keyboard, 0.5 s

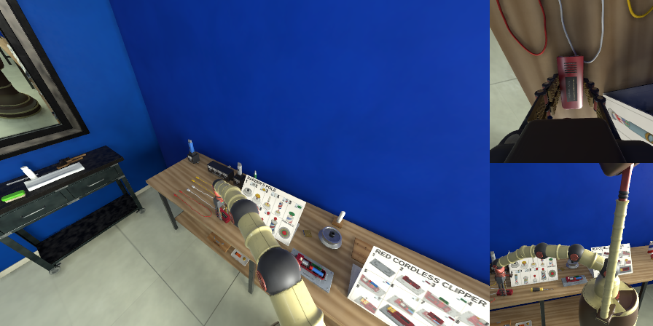R -151 988 735, 1 100 0, 72 -1 69, 49. Base. Camera 1013, 0 59 81, 100 0 0

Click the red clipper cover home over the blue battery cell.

> d6 r51 s5 x9
